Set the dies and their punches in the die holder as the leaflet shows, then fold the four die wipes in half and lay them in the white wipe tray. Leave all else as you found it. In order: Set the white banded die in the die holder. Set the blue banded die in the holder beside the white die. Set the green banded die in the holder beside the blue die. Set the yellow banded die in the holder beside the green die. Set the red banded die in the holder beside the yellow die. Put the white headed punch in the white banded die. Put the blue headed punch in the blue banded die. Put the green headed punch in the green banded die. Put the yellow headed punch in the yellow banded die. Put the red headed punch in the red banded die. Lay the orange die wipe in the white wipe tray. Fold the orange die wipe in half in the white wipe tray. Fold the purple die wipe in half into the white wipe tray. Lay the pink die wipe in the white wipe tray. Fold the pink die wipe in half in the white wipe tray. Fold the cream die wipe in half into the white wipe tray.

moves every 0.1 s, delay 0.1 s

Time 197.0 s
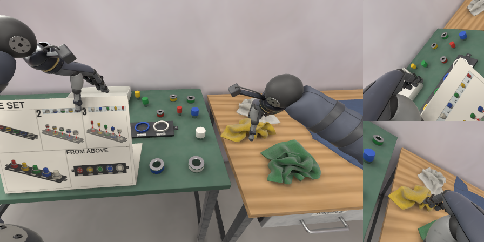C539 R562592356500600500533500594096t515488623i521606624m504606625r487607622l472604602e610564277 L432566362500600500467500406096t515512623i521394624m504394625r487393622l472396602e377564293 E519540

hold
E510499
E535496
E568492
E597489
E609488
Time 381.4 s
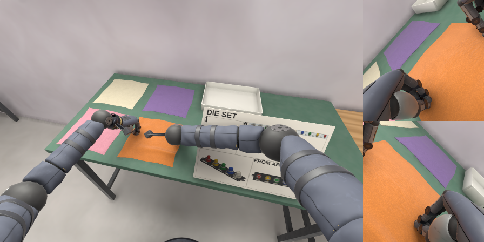C547 R493660365499600502504498600000t515543622i523545624m506545623r490543556l478542551e565586312 L444659377501600501447501415000t516453624i523447624m506453623r490458556l478459551e403606283 E500548

Lr500498499
hold
R501506501
hold
hold
hold
R502505501
hold
hold
R501506501
hold
hold
R501505501
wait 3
R502506501
hold
hold
R501505501
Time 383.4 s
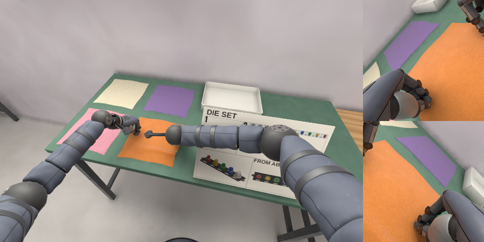C547 R493660365499600502504498600000t514543622i523545624m506545623r490543556l478542551e564586312 L444659377501600501447501415000t516453624i523447624m506453623r490457556l478458551e402606283 E500548

hold
R501506501
hold
hold
R501505501 L501504502
hold
L501503502
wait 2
R502504501 L501502502
R501502501 L501500502
R501499501 L501497502
R501495501 L501493501
R501491500 L500490500
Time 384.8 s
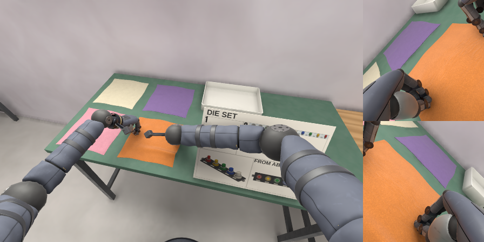C547 R493659364500600501504499600000t515543622i523545624m506545623r490543556l478542551e565586311 L444658377501600501447501415000t516453624i523447624m506453623r490457556l478458551e402606282 E500548

R500490499 L500489499
R500490500 L500490500
R500491500 L500491500t504469481i497514494m498513492r500499499l500499499
R500494501i495487492m499488491 L500494500t502477487i498509496m499509495r500499498l500499498
R500496500 L500497500t500485492i499505498m498505498
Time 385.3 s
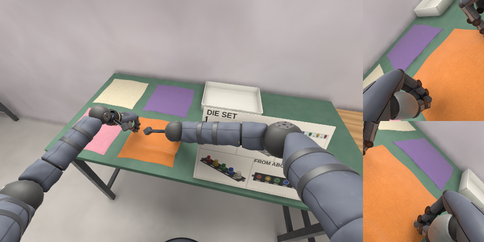C547 R493654364500600501504499600000t515543622i523546624m506545623r490543556l478542551e566584312 L444653377501600501447501415000t516453624i524447624m506453623r490457555l478458550e401604283 E500548

Rt505528485i496488493m499489493r500501499l500501499 L500498500t499494496i500501500m499501500r500499498l500499498
Rt503518491i497492496m499493496r500501498l500501498 Lt498502499i501498501m500497502l500500499
Rt502510495i499495498m499497498 Lr500500502l501501502
Rt500501498i500498499m499501500r499501498l500501498 Lm500497501r500501504l501502504
Rt499497500i500501500m498502501r499501498 Lt498501500r500502505l501502505
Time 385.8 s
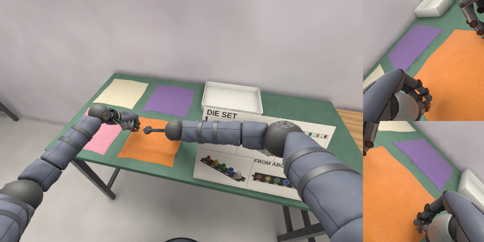C547 R493654364500600501504499600000t516545621i525548625m505547623r490544554l478543549e566583312 L444653377501600501447501415000t516454622i525444626m505452624r490457556l478458551e401604283 E500548

Rt499491502i501508503m499505503r500500499
R500500500t499480504i503525504m500519506r500494509l501496503 Lr500501502
Rt498462504i502541502m500538506r500499544l504490522 Ll500500501
Rt500454500i498543498m499546502r497536567l502505549 Li499501500r500500501
Rt501464498m499540497r495562559l496544556
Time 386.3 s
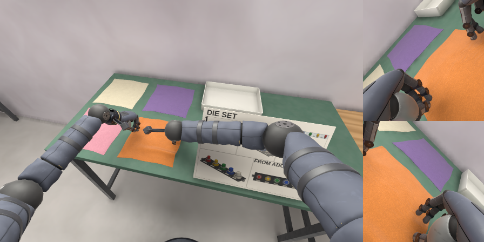C547 R493654364500600501504499600060t514509626i527587628m504582630r490540595l481532571e566583312 L444653377501600501447501415000t516454622i525444626m505452624r490458560l478459554e401604283 E500548

Rt501481497i497517496r494562527l490566535 Li499501499
Rt500491498i496507498r501537502l494555508
Rm500505498r502515497l496529493 Li500501499
Ri498501500m500502499r502507499l499511495 Lm499498502
Ri499500500 Lt498504501i500497501m499497502
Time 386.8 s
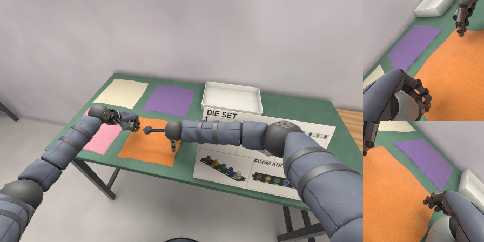C547 R493654364500600501504499600096t515488623i522604624m503607626r487606622l472601604e566583312 L444653377501600501447501415000t516454622i524444625m505452624r490458560l478459554e401604283 E500548

Ri500501500 Lt498515503i502485504m499489504r500504506l501500502
Ri500502500 Lt497537504i500466503m499468506r499502530l503505518
Lt499544502i498460499m499452502r497470558l500492544
Lt501543498i497472498m500457499r496437554l495457551
Lt501528496i496480495r498439532l491432530
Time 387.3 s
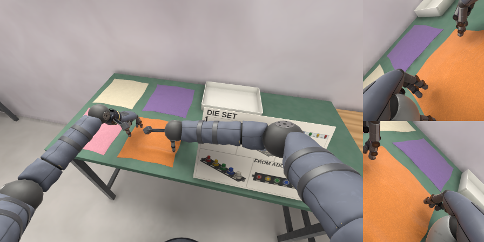C547 R493654364500600501504499600096t515487623i521604625m503607626r487607622l472604602e566583312 L444653377501600501447501415077t514498626i523404627m503406629r488437617l478453598e401604283 E500548

Li498490497m500489497r500463506l493447507
Lt500506498m500494497r501484498l498475495
Lm500496498r500491498l500493497
Lr500494499l500495497
Lt501500500m501499500
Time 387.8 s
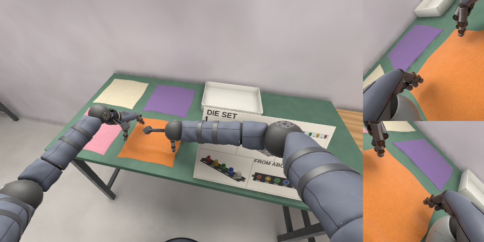C547 R493654364500600501504499600096t515487623i521604625m503607626r487607622l472604602e566583312 L444653377501600501447501415096t515513623i521394624m503393625r488393622l472398604e401604283 E500548

Lm501500500
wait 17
L500501499500499500500t500499500
R500501499500501501500t500501501i500501500m501499500r500499500 L500502499500498499500t500499501i500501501m500501500r500501500
R500503499 L500503499500497499500
R500504498500502502500t500502501i499500500m500498500r500498500l500499500 L501504498499495498500t500499501i500502501m500502500r500502500l500498499
R499504498501503502500i500499500 L501505498499494498500
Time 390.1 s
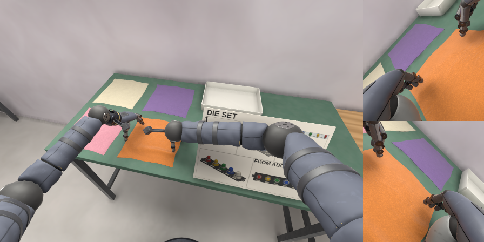C547 R493655364499600501506499600096t515488623i521605625m504606626r487606622l472604603e566585311 L444654376502600500450501413096t515512623i521395624m504394625r488394622l472399604e401605282 E500548

R499504497501503502500t501502501i500498501m500497500r500498500l500499501 L501505498499493498500t500498501i500502501m500502500r500502500l500499500
R499505497500503503500t500505501i500496501m500499500 L501505498499493498500
R500505497500502503500t500509502i500496501m500498500l501498502 L501506497499493497500i499500500m500499500
R500505498501502502500t500506502i500497501l500499500 L500506498500494498500t500495501i500502500m500501500r500501500
R500504498501502502500t500501501i500501500r500499500 L500505498500495498500t500498500i499500500m499500500
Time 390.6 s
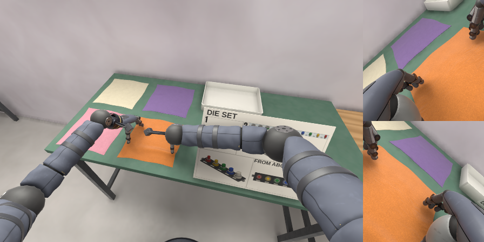C547 R493657362494600502511498599092t515495625i521600626m504603626r487604622l472602604e567587310 L445657375507600499462502408096t515510624i521397625m504396625r488396622l472398603e402608279 E500548

R499502499500502502500t500496499 L500503498499496499500t499500500i500501500m500502500l500501500
R500501499t500495499l500502499 L500502499499497499500
R500501499i500501500 Lt500501500
Ll500501501
hold
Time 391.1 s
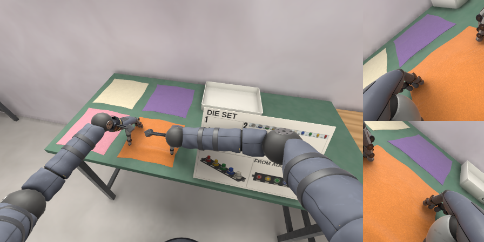C547 R492658362492600503513498599095t515492624i521602626m504603626r487603622l473600605e567588309 L445658375509600499467502406096t515509624i521398625m504397625r488397622l472399603e402609279 E500548

hold
R500501500 Ll500499500
R500503500 L501501500
R499504500 L501503500
R499504500
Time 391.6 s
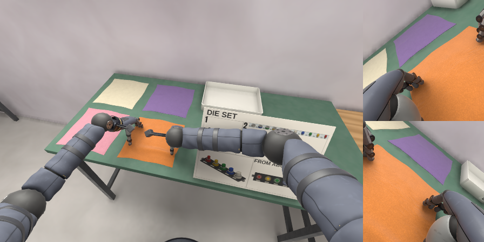C547 R492659362492600503513498599095t515492624i521601626m504603626r487603622l473600604e566589309 L445659375509600499467502406095t515508624i521398625m504397625r488397622l472399604e403609279 E500548

R500504500
R500506500 L500502500
Rm501500500 L500503500
R500505499 L500503501
L500504501m500501500
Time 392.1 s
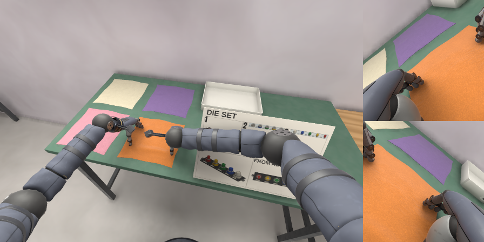C547 R492659363492600503513498599096t514491624i521601626m504602625r487603622l473600604e566589310 L445659375509600499467502406096t515509624i521398625m504398625r488397622l473400604e403609279 E500548

Rt501501500
Rt502501500
hold
hold
Rt501507501i500499499m501495500r500497500l500496502 Lt500495500i500505500m500505500r500504500l500504502
Rt501515501i500491500m500487500r500489500l500490504 L500504500t500487500i500513500m500513500r500511500l500510504
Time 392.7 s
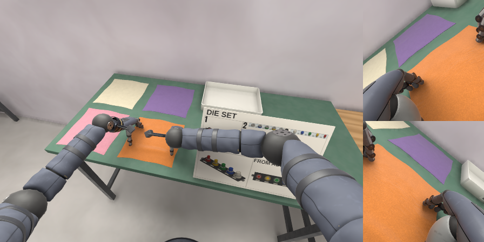C547 R492659362492600503513498599095t515491624i521600626m504603625r487602622l473600605e566589310 L445659375509600499467502406095t515509624i521400625m504398625r488398622l473400605e403609279 E500548

Rl500490504 Lr500511500l500510504
Rt500515501m500492501r500489500l500489503 Lt500486501i500511500m500513501r500511500l500510503
Rt500501501i500494499m500502501r500489500l500490500 Lt499485500i500512500m500498500r500511500l500508501
Ri500491499r500489500l499494499 L500505500t500489500i500504500m500503500r500506500l500502500
Rt500499500i500490499r500490500 Lt501474499i500510500m500508500r500503500l500500499
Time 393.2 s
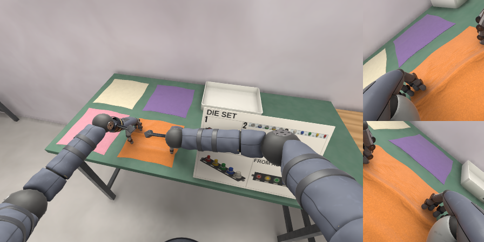C547 R492659363492600503513498599078t515499625i521587626m504598625r487584622l473580610e566589310 L445659375509600499467502406070t515497624i521418625m504404625r488415622l473415609e403609280 E500548

Rt500499500i500499500m500499500r500504500l499504500 Lt502459494i500516498m500515500r500502500l500499500
Rt500515500i500497500m500494500r500506500l500509500 L500504501t503456491i500519497m500516499l500502500
R500506501t501532498i500489500m500489500r500506500 Lt503461488i500518496m500517498r500508500l500507500
Rt503545494i499481498m500486500 Lt498520503i500490501m500510500r500505500l500505500
R501506501t503544493i500483498m501485500r500498500l500498500 Lm500508501l500503500
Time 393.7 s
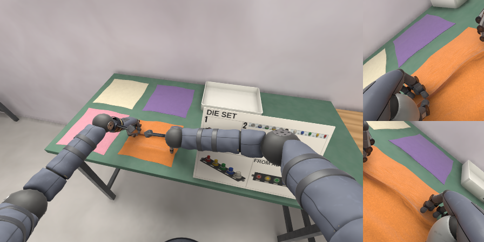C547 R491659362491600502513499599056t515511625i521573625m504592625r487587622l472589609e566589310 L445660375509600499467502406011t517455617i521436623m504421624r488421622l473419609e403609279 E500548

R500501502500500500500t504540489i500483496m501483498r500491500l500491500 L500501501500500500500t497533508i500484503
Rt502523490i500482495m500479498r500483500l500483500 Lt499513502i500495501
Ri500484495m500480497r500482499l500484500 Lt500505501
Rt501511495i499485495m500486498r500486499l500487500 L499502498t500504501
Rt501513494i499483495m500492499r500489499l500491500 Lt500505501
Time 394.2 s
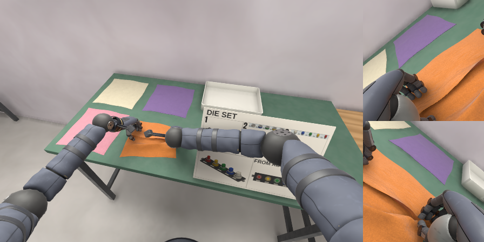C547 R491659362491600502513499599002t518546617i521560623m504566622r487568621l472570610e566589309 L445659375509600500467503406043t515482624i521422626m504424625r488421622l473419609e403609279 E500548

Rt500509497i499485496r500493500l500494500 Lm499500501
Rt500508497r500495500l500495500 Lt500506500m500499500
Rt500503500i500488497m500499501r500495500l500495500 Lm500498500
Rt499498502i500491498m500500502r500496500 Lt500506500m500497500
Rt498495503i500493499m500501502l500497500 Lt500506500
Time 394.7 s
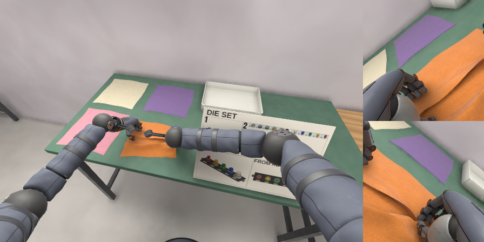C547 R492659362491600502513499599002t517544620i521559625m504563623r487559622l472561610e566589309 L445659375509600499467502406045t515483624i521422626m504423625r488421622l473419609e403609279 E500548

Rt498494503r500497500l500497500 Lm500498500
Rt499495502i499496499r500497500
Rt499496502l501498500
Rt499496501i500498500 Lm500499500
Ri500499500r500499500
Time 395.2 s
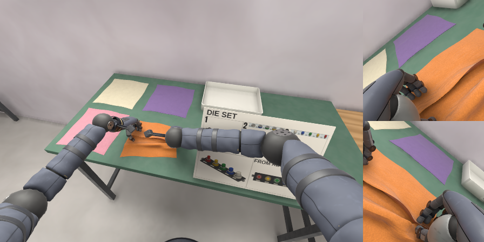C547 R492659362491600502513499599009t515535623i521555625m504563624r487555622l473557610e566589309 L445659375509600499467502406047t515484624i521422626m504422625r488421622l473419609e403609279 E500548

Rl500499500
Rt500498501
R500501500t500506499i500496499m500498500 Lt500497500i500505500m500505500r500505500l500506500
R500502500t502518493i499490496m500495498 Lt500496500
R500504500t504531485i499483492m500491497r500499500 Lt500496500i500506500m500505500r500505500l500506500
R499505500t504532483i499481491m500491497l500499500 L500503500t500495500i500506500m500505500r500506500l500505500
R500506499 Li500506500m500505500r500506500l500505500
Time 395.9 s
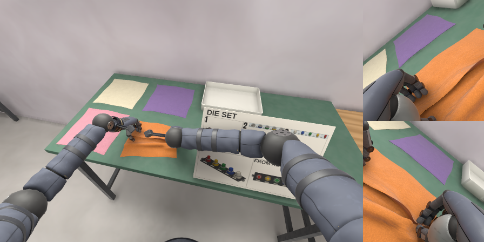C547 R491660363491600503513498599001t515539622i521554624m504557623r487555622l472556610e566589310 L445659375509600499467502406041t515483624i521429626m504425626r488427622l472426609e403609279 E500548

Rt504531483i499480491m500495498r500498500l500498500 Lt500499500i500506500m500505500r500506500l500505500
R500505499t505531483i500479491m500494498r500497500 Li500506500m500506500r500506500l500505500
Rt505532483l500498500 Lt500501500i500506500r500506500l500505500
Ri500478491m500494498 Li500506500m500501500r500506500l500505500
Rt505533482i500478490m501493497r500497499l500498500 Li500506500m500501499r500506500l500505500
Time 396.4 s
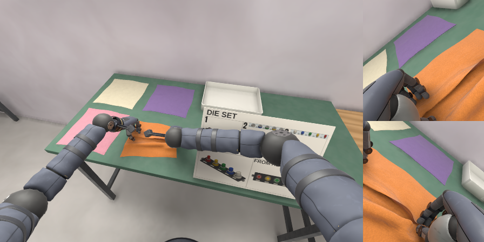C547 R491659363491600503513498599001t515539623i520553625m504557623r487553622l472554610e566589309 L445659376509600500467503406035t515483625i521438626m504428626r488437622l472434609e403609279 E500548

R501505498t505534482 Li500506500r500506500l500505500
Ri498477490 Li500506500r500506500l500505500
Li500507500r500506500l500505500
Rm500493497r501498500l500499500 Li500507499r500506500l500505500
Rt504536481i497477489m500492498 Li500507499r500506500l501505500
